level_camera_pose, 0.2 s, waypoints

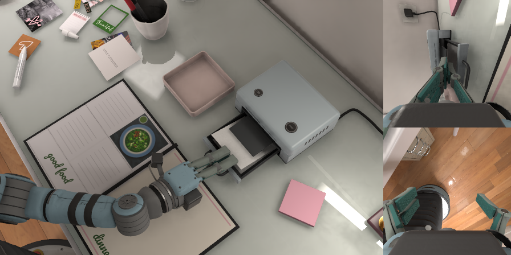R -135 868 -283, 0 100 0, -16 0 -99, 120. L 19 799 308, 77 28 57, -23 96 -17, 0. Camera 848, -6 90 43, 100 7 0
R466717179500600500484500401120 L505700327577528557477596483000

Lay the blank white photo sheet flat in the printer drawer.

L505700328578527556478596484000
